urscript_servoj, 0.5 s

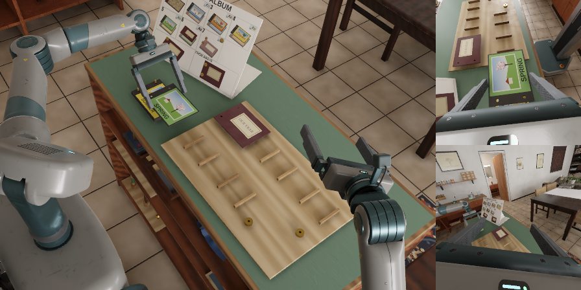R joints 67 47 -31 116 -92 61 21, 643 -138 409, 52 80 -29, 76 -59 -28, 128. L joints 78 70 -80 78 -56 85 -87, 579 458 88, -3 -62 -79, -100 5 0, 119. Torso joints 678. Camera 43 -453 1159, 40 47 -78, 79 -62 3
servoj([1.1681, 0.8250, -0.5388, 2.0200, -1.6018, 1.0566, 0.3607]) # right
rq_move(0) # right
servoj([1.3528, 1.2158, -1.3891, 1.3585, -0.9755, 1.4859, -1.5242]) # left
rq_move(18) # left
set_torso([0.678])

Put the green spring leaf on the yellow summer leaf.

servoj([1.1703, 0.8248, -0.5386, 2.0192, -1.6004, 1.0579, 0.3611]) # right
servoj([1.3542, 1.1569, -1.4374, 0.9588, -0.9711, 1.6418, -1.8308]) # left
rq_move(38) # left
set_torso([0.677])
